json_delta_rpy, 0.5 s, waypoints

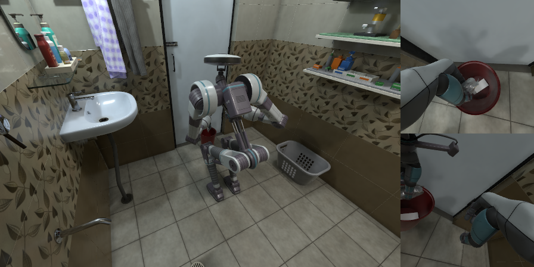R 547 -377 426, 5 -17 -98, 98 -16 8, 40, tips 21 28 153, 30 89 155, 6 88 154. L 634 -170 309, -30 -32 -90, -76 -49 43, 0, tips 21 -48 154, 24 -69 155, 9 -56 79. Base. Camera -782 667 1417, 72 -36 -59, -45 -90 1

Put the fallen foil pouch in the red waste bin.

{"right": {"position": {"x": -0.1, "y": 0.1, "z": -0.1}, "rotation": {"roll": 0.1, "pitch": 0.0, "yaw": 0.0}, "thumb": {"thumb_x": 0.1, "thumb_y": -0.2, "thumb_z": 0.0}}, "left": {"position": {"x": 11.6, "y": -24.0, "z": -161.9}, "rotation": {"roll": -0.8, "pitch": -0.3, "yaw": -1.1}, "thumb": {"thumb_x": 1.6, "thumb_y": -9.9, "thumb_z": -3.1}, "index": {"index_x": 1.9, "index_y": 10.8, "index_z": -3.5}, "middle": {"middle_x": 0.0, "middle_y": 0.0, "middle_z": -0.1}}}
